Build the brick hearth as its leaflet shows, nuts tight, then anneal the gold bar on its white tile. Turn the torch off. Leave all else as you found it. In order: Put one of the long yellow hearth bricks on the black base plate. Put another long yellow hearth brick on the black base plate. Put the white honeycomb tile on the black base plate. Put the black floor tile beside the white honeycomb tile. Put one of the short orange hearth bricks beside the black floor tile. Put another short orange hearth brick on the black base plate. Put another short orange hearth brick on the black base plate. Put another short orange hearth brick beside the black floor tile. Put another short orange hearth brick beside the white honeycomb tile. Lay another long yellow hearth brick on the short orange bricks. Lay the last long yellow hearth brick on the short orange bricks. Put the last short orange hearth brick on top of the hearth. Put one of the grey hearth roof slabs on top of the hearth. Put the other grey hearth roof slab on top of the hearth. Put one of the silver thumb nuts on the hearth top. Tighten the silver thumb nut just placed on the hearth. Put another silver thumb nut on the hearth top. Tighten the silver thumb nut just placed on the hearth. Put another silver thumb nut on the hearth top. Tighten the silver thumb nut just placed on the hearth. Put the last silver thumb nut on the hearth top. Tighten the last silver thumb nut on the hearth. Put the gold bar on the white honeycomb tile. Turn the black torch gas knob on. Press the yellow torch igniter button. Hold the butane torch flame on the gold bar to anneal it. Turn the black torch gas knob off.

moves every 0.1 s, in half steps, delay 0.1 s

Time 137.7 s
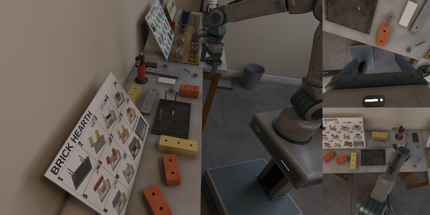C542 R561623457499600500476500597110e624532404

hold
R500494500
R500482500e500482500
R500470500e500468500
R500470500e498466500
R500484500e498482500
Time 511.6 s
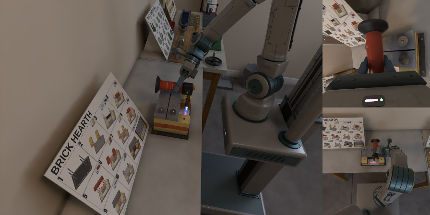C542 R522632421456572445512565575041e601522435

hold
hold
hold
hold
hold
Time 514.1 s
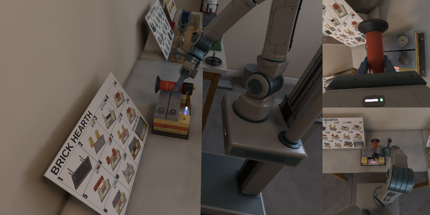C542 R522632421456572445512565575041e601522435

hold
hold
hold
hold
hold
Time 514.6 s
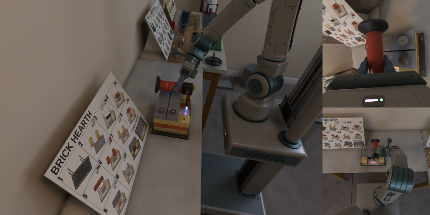C542 R522632421456572445512565575041e601522435

hold
hold
hold
hold
hold
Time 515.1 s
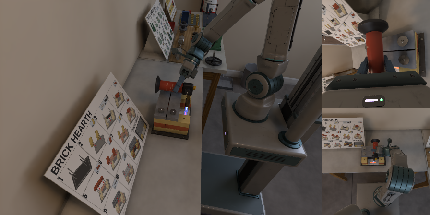C542 R522632421456572445512565575041e601522435

hold
hold
hold
hold
hold
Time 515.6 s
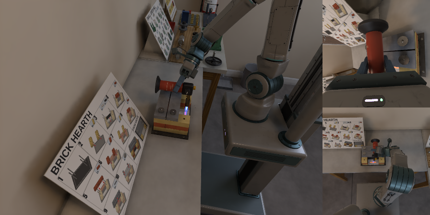C542 R522632421456572445512565575041e601522435

hold
hold
hold
hold
hold
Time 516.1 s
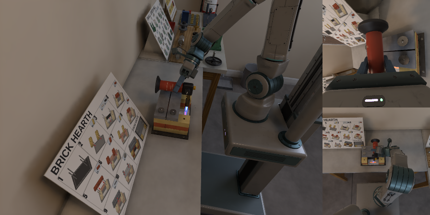C542 R522632421456572445512565575041e601522435

R501480504
R502462510498500500500
R497458517493506495500
R490470524486512488500
R481486530478518482500
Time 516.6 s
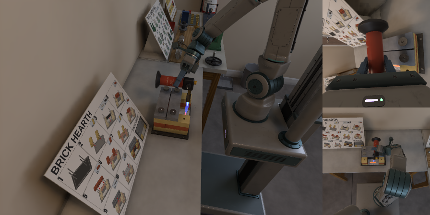C542 R522627422456571445513566574041e604522431

R480496534476520480500
R480500534474522478500
R478500535474522478500
R477500533474522478500e478516557
R477502533474522480500
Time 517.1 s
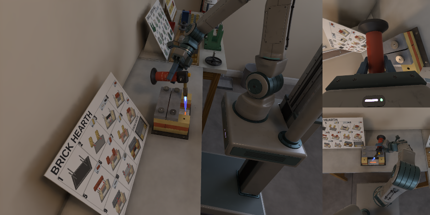C542 R517626431459566437540575553041e598524441

R478502535474524480500
R476502537474524478500
R474502537474522478500
R473504540474522478500
R473506542474522480500
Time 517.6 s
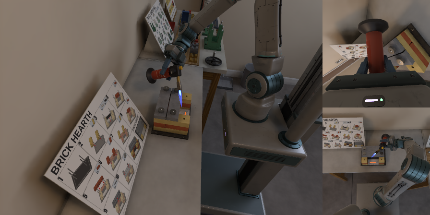C542 R510626440458559431562574525041e593529454

R471508544474522480500
R470510546474524478500
R468512547474524478500
R466514549474522478500
R464514549474522478500
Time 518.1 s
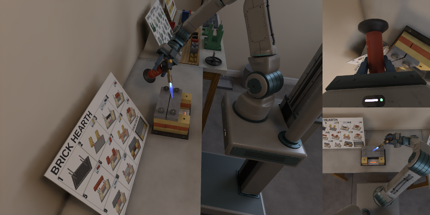C542 R503629451454551427578563495041e586536466

R463516553474522478500
R463516553474524480500
R462518558474524478500
R460520558474524478500
R458522559474522478500
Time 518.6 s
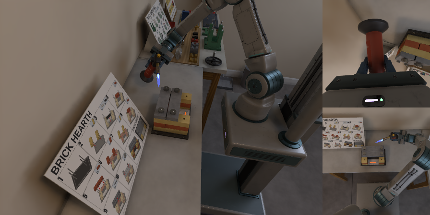C542 R493633465449543425584542466041e579546477

R458522559474522480500
R458522560474522478500
R458522560476524478500
R458520559476524478500
R461520554476522482500
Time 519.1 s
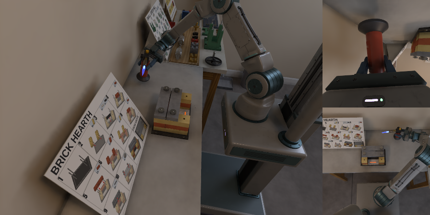C542 R482639480442537427581515444041e572558486

R471520542481516487500
R482520526488510490500
R492524512
R497528505
R500522502
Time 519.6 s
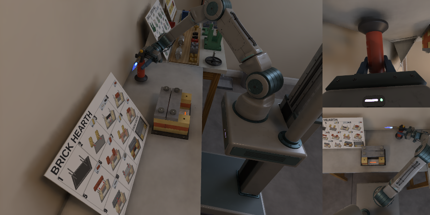C542 R477645487438534429576501435041e567567490

hold
hold
hold
hold
R500502500
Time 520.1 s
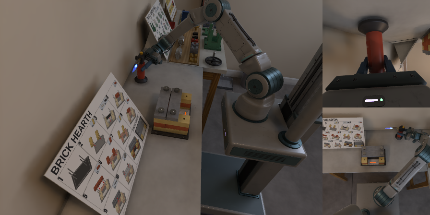C542 R477647487438534429576501435041e567569491

R502506500
R502510500
R502508500500502498500
R500504500
hold
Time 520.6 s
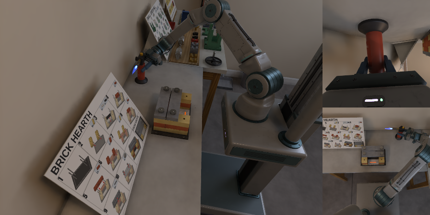C542 R477649487438534429575500434041e567570491

hold
R500500500500500500500
hold
hold
hold
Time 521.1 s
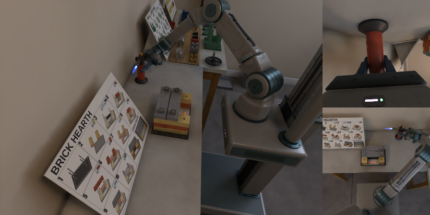C542 R477649487438534429575500434041e567569491

hold
hold
hold
hold
R500500500500500500525
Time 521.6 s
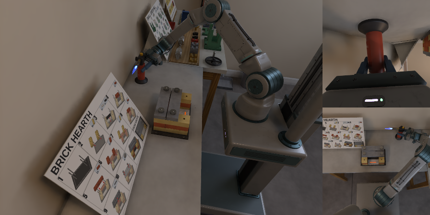C542 R477649487438534429575500434041e567569491

hold
hold
hold
hold
hold
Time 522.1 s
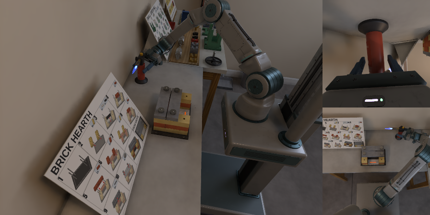C542 R477649487438534429575500434066e567569491

R512494512
R526488530
R546476553
R554466561500498502497
R542456549510486512500
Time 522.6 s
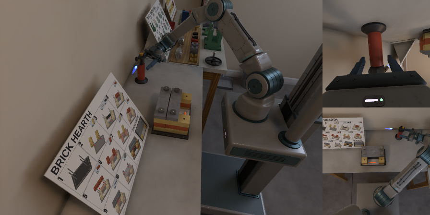C542 R483646495438534429575501434066e569568492

R519454527522474522500
R499452506530466531500
R494452499532464533496
R491450497533462535500
R489452498533460535497
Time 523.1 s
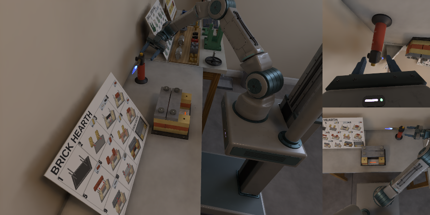C542 R486634500448538423585530457059e572567493

R489454498533460535500
R491456497533462535500
R491458497533462535500
R492464499533462535495
R490472500533462535500
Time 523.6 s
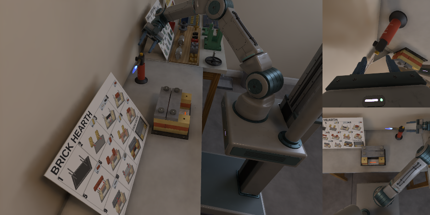C542 R484623499462547420578563499051e569567491

R488478500531462535496
R486484501533462535500
R480494502533462535494
R476512500533462535500
R474536501533462535495
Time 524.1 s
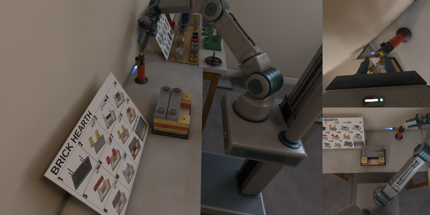C542 R481619499471558424553576537041e565568489

R472552501531464535500
R474556501530468531500
R479548496522476522500
R486534490512486512500
R495518493505494505500
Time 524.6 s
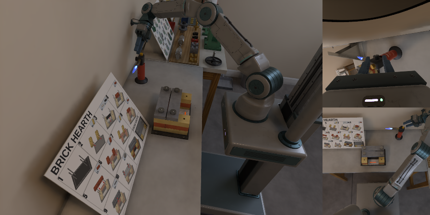C542 R474630499474569432517572567036e559573488

R499506496
hold
hold
hold
R498504490
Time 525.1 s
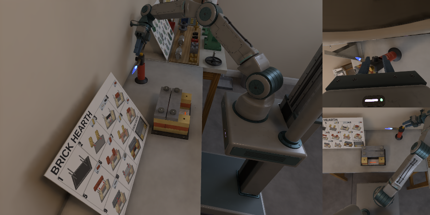C542 R474632498475570433513571569036e559573488

R496510480502502500500
R493516473
R493522471
R495526474
R496520478
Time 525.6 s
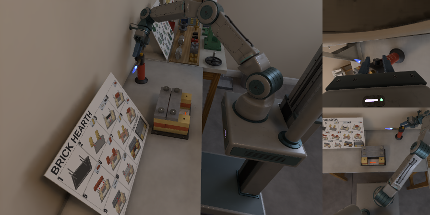C542 R472636493474570434514571569036e559571486

R498510488
hold
hold
R500500502500500502481
hold
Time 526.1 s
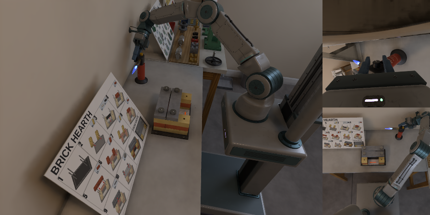C542 R472638491474570434514571569036e559570486

R500500500500500500500
hold
hold
R502500500500500500495
hold
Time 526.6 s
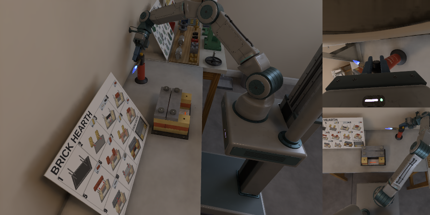C542 R472638491474570434513571569021e559570486

hold
R500500500506500499500
R500500502514500497500
R500502502525500493500
R501504504533500492500
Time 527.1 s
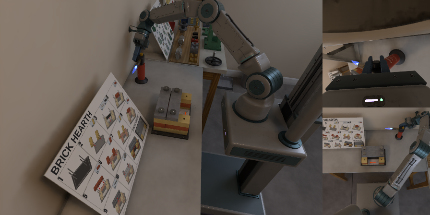C542 R472638491474574438514566574021e559569484

R501504504537500491500
R503504504539500493500
R503502506541500492500
R503502506541500491500
R501502506541500491500
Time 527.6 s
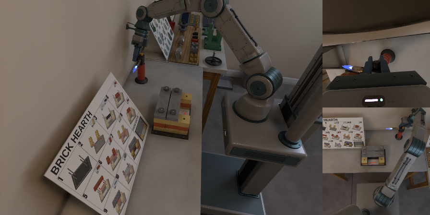C542 R472639492479591463518541590021e558558473

R501500506541500491500
R501500506541500491500
R501500506541502491500
R501500506541502492500
R501498506541500492500
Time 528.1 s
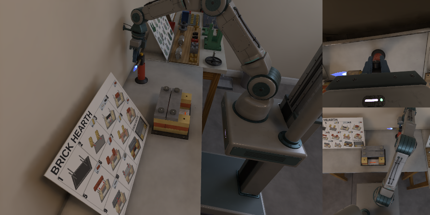C542 R473639493487599501520502598021e555551459

R501498506541500491500
R501498506541500491500
R501498504539500491500
R501496504537500493500
R499496504531500494500
